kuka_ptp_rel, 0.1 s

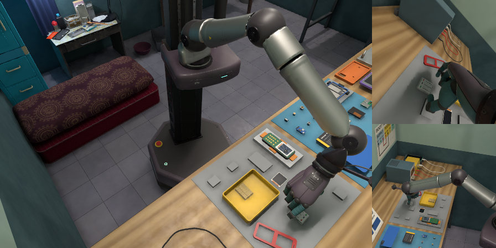R joints -15 61 2 55 138 -67 -75, 711 67 835, 0 0 -100, 33 -94 0, 34, tips 16 13 110, 15 81 111, 6 43 74, -10 40 66, -21 39 59. Torso joints 618. Base. Camera 886 -327 1550, -62 21 -76, 34 94 -2

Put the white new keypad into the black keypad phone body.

PTP_REL {A1 -0.02, A2 0.62, A3 0.01, A4 -0.59, A5 -0.03, A6 0.01, A7 0.03}
GRIP(34.1)
